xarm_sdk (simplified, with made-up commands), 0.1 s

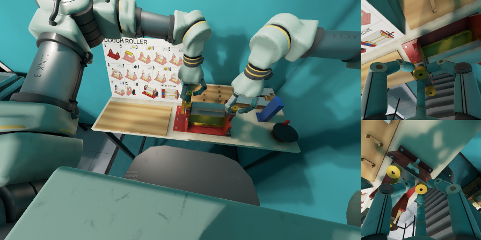R 435 -144 153, 0 0 -100, -99 -16 0, 30, tips 0 -23 147, 20 12 147, -20 11 147. L 488 43 138, 0 0 -100, 20 -98 0, 29, tips 0 22 132, 20 -11 133, -20 -11 132. Base. Camera 97 12 514, 56 10 -83, 18 -98 0
right.set_servo_cartesian([434.7, -143.5, 152.9, 179.9, -0.1, -80.6])
right.set_gripper_position(179)
right.move_thumb(0.0, -23.0, 146.7)
right.move_index(19.9, 11.8, 146.9)
right.move_middle(-19.7, 11.4, 146.9)
left.set_servo_cartesian([488.2, 42.8, 137.8, 179.9, 0.1, 11.4])
left.set_gripper_position(173)
left.move_thumb(0.0, 22.4, 131.9)
left.move_index(19.7, -11.2, 132.5)
left.move_middle(-19.6, -11.0, 132.2)
base.move(0.0, 0.0, 0.0)

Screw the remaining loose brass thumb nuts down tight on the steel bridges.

right.set_servo_cartesian([434.5, -144.1, 153.0, 179.9, 0.0, -39.8])
right.set_gripper_position(181)
right.move_thumb(0.0, -22.7, 146.5)
right.move_index(19.7, 11.3, 146.5)
right.move_middle(-19.4, 11.3, 146.9)
left.set_servo_cartesian([488.1, 43.2, 138.4, 179.9, -0.1, 51.9])
left.set_gripper_position(172)
left.move_thumb(0.0, 22.2, 131.9)
left.move_index(18.9, -10.8, 132.5)
left.move_middle(-19.1, -10.4, 132.1)
base.move(0.1, 0.0, 0.0)
